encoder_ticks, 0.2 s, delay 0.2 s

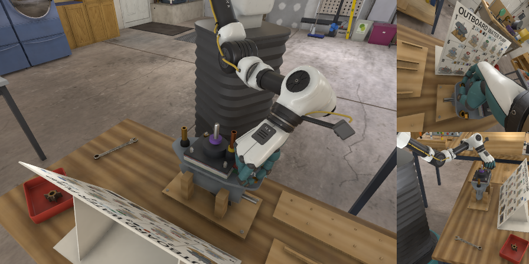R joints 37 4 58 -34 -92 84, 554 -370 178, 0 0 -100, 4 -100 0, 2, tips 17 34 106, 19 58 108, 7 45 64, -10 42 58, -22 41 52. Torso joints 450. Base. Camera 781 -631 562, -70 38 -61, 47 88 1
2473,2089,2710,1657,1003,3000,2,17,34,106,19,58,108,7,45,64,-10,42,58,-22,41,52,450,0,0,2048

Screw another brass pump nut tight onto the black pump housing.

2397,2170,2884,1769,1006,2836,0,17,35,105,19,55,106,7,45,64,-10,42,58,-21,41,52,450,0,0,2048
